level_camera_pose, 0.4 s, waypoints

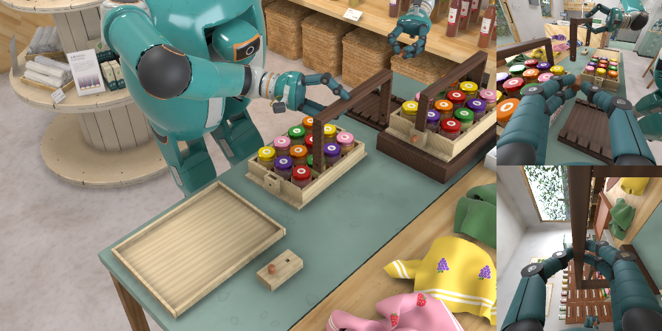R 145 661 961, 91 5 -41, -7 100 -4, 10, tips 0 -15 145, 12 13 146, -12 12 146. L 344 733 1280, -45 20 -87, -89 -1 46, 5, tips 0 10 146, 12 -14 147, -12 -11 146. Base. Camera 1711, -5 65 76, 100 8 0
R536665490591505459493600496010t500500500i500500500m500500500 L586683570455520413411499546005t500500500i500500500m500500500 B500500500

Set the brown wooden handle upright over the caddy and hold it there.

R536665490591504459493600496000t500524488i500480491m500478489 L586683570455520413411499546000t500497499i500505498m500503499 B406487497
